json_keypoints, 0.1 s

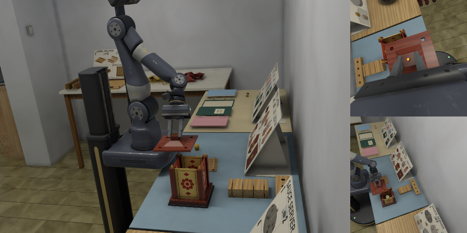R 254 -158 230, 4 -61 -79, -100 -5 -2, 31. Base. Camera 695 -1394 777, -31 89 -34, 95 30 -10
{"arm": {"points": [249.2, -85.6, 325.5, 280.0, -157.1, 230.7, 228.7, -159.6, 229.8]}, "base": [0.0, 0.0, 0.000]}

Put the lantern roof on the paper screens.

{"arm": {"points": [240.2, -112.2, 322.6, 254.7, -184.3, 227.3, 234.7, -185.0, 226.9]}, "base": [-0.2, 0.0, 0.000]}
